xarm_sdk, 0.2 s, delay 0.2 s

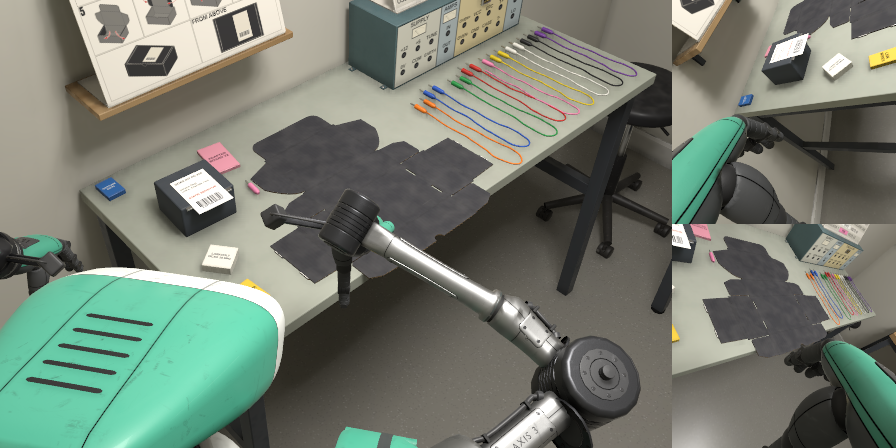R 470 -106 1065, 0 0 -100, 100 0 0, 96, tips 15 -12 123, 21 106 124, 4 106 125, -13 107 122, -28 104 102. L 378 335 1015, 0 0 -100, -100 0 0, 96, tips 15 12 123, 21 -106 124, 4 -106 125, -13 -107 122, -28 -104 102. Base. Camera -269 -237 1862, 71 15 -68, 20 -98 0
right.set_servo_cartesian([470.3, -105.7, 1065.2, 180.0, 0.2, 90.0])
right.set_gripper_position(850)
right.move_thumb(14.9, -12.0, 123.1)
right.move_index(21.1, 105.6, 124.3)
right.move_middle(3.9, 106.3, 125.3)
right.move_ring(-12.6, 106.7, 121.6)
right.move_little(-28.1, 104.3, 102.2)
left.set_servo_cartesian([378.4, 335.1, 1015.4, -180.0, -0.2, -90.0])
left.set_gripper_position(850)
left.move_thumb(15.0, 12.0, 123.1)
left.move_index(21.1, -105.7, 124.2)
left.move_middle(4.0, -106.2, 125.3)
left.move_ring(-12.6, -106.9, 121.5)
left.move_little(-28.2, -104.4, 102.2)
base.move(0.0, 0.0, 0.0)

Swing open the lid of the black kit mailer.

right.set_servo_cartesian([471.8, -108.0, 1063.9, 180.1, 0.0, 90.0])
left.set_servo_cartesian([379.6, 333.1, 1015.7, -180.0, 0.0, -90.0])
base.move(12.8, -40.2, 2.8)
